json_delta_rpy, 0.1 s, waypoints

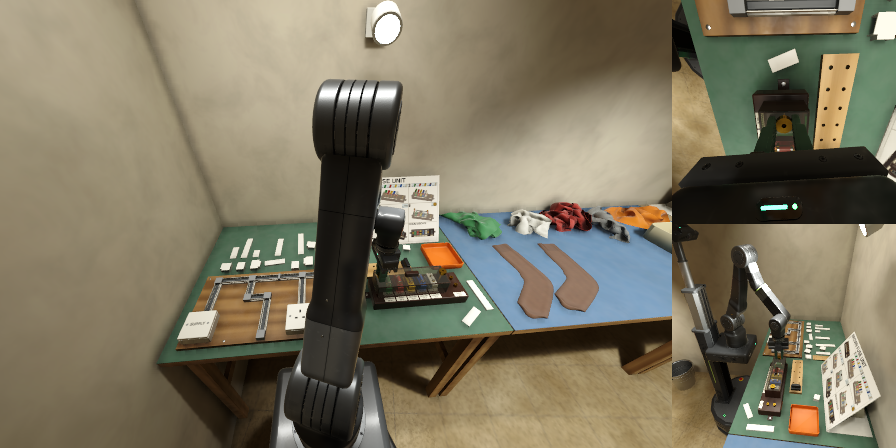R 400 -190 111, 0 0 -100, 100 9 0, 21. Base. Camera -83 -7 704, 79 -6 -61, -7 -100 0

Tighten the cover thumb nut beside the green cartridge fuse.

{"arm": {"position": {"x": 0.4, "y": -0.5, "z": 0.1}, "rotation": {"roll": 0.0, "pitch": 0.0, "yaw": -38.4}, "grip": 0.14}}
